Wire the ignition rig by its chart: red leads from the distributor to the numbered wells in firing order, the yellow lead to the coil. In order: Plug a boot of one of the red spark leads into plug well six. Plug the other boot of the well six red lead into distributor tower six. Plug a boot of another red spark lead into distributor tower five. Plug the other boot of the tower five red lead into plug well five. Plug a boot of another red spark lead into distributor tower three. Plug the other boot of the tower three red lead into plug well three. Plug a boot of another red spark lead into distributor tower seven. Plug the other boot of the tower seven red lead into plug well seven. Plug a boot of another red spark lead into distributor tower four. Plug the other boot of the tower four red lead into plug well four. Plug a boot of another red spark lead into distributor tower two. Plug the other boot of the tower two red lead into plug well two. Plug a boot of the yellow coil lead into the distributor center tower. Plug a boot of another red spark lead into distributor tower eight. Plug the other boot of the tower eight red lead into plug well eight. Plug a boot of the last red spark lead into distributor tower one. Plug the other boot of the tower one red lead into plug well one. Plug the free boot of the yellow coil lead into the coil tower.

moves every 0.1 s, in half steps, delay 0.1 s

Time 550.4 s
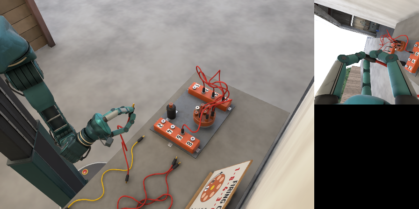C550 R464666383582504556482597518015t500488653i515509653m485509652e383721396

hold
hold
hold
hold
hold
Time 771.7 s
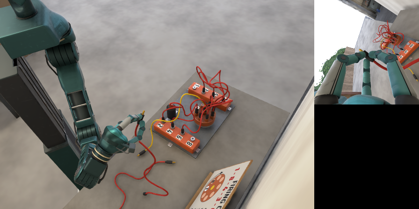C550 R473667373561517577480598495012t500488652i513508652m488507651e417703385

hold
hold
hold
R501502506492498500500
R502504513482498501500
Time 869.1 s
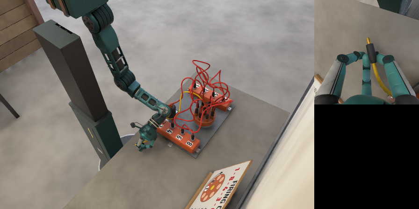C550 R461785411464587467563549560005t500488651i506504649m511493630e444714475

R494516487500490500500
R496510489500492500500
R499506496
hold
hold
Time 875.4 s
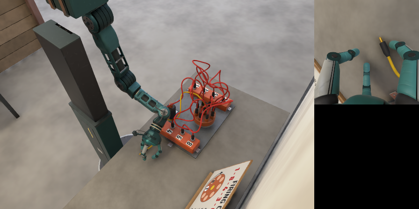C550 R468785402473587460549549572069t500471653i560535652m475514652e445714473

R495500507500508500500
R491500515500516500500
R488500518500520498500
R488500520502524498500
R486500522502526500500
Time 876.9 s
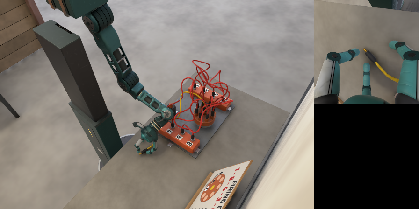C550 R462785411461588473573547549069t500471653i560535652m475514652e449713470

Ri480489501m504498500
Ri484490500
Ri485491500
Ri485491499
Ri487493499
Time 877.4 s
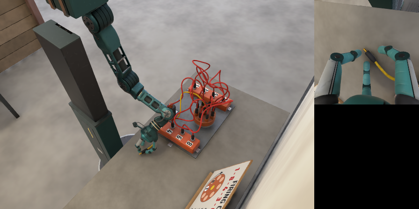C550 R461785411461588473573547550041t500476653i533519654m479512652e449713470

hold
hold
hold
R500504500
R500508500
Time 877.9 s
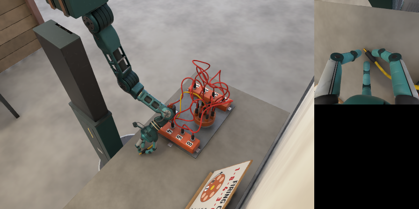C550 R461785411461588473573547550031t500476653i521512653m479512652e449713470

R502510500
R502510500
R502508500
R500506498
R500504498
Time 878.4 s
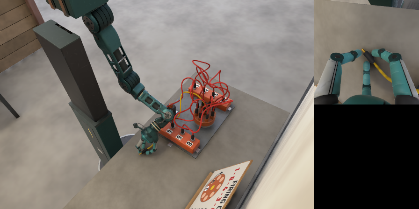C550 R462787411461588473573547550031t500476653i521512653m479512652e450712469

hold
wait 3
R500502502
hold
hold
hold
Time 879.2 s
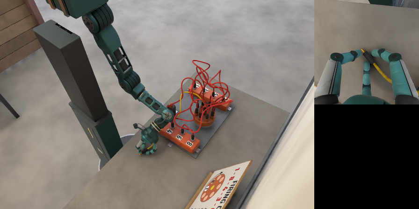C550 R462788411461588473573547550031t500476653i521512653m479512652e451712469

Rt500511500i488493498m512493499
Ri481489490m519489490
Ri481489489m519489489
Ri482489488m518489488
Rt500502500i482490488m518490488
Rt500503499
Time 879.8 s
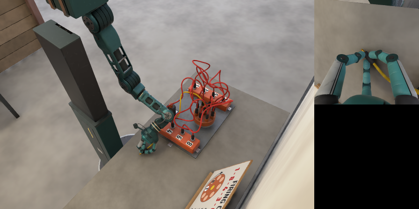C550 R462788411461588473573547550013t500487653i513508650m487507650e451712469

Rt500504499
hold
Rt500504498
hold
hold
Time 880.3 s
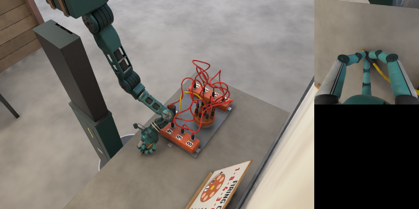C550 R462788411461588473573547550012t500488653i513508650m487507650e451712469

R500498500
R500494500
R500490500
R500486500
R500482500
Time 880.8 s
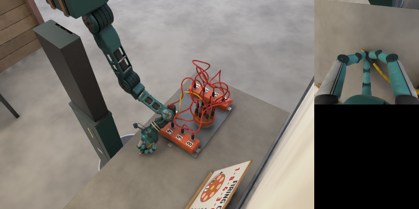C550 R462787411461588473573547549012t500488652i513508650m487507650e450712469

R500478500
R498478500
R500482500
R500490500
hold
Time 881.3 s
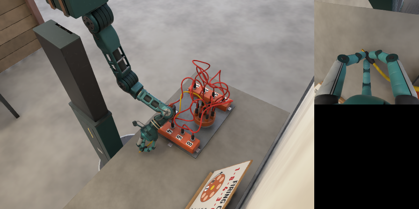C550 R462782411461588473573547550012t500488652i513508650m487507650e448713471

hold
R500500500499502494500
R502498502499504486500
R501494504498504479500
R501492504497502475500
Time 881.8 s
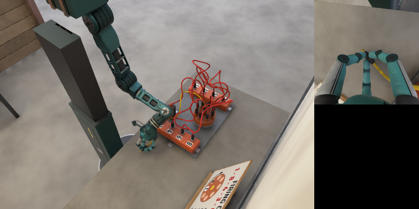C550 R462781412467590473577542548012t500488652i513508650m487507650e446714472

R501490504496502469500
R505488505496504465500
R507486507500506459500
R509486508502508458500
R511484508504512458500
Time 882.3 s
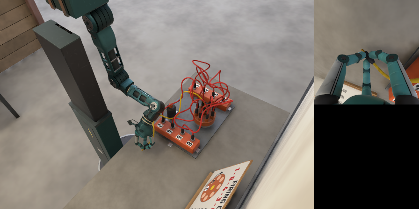C550 R464778413495596473588517544012t500488652i513508650m487507650e435716479

R513484507508514459500
R515484507512516459500
R517484507513518462500
R517484507513518464500
R517486505513516466500
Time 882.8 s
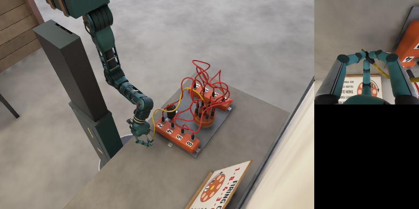C550 R469774415527594479593480530012t500488652i513508650m487507650e429716484

R516488503512514468500
R514490503511512472500
R511492504508510477500
R509494504507506485500
R506496501504502491500
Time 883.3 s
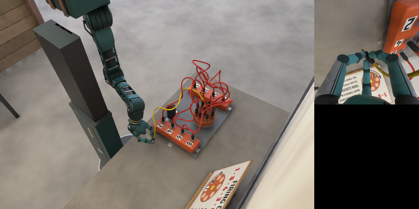C550 R473771416548586483587455517012t500488652i513508650m487507650e428716486

hold
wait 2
R500500502
R502500502 B499500500
R503500505 B498500500
R503500505 B497500500
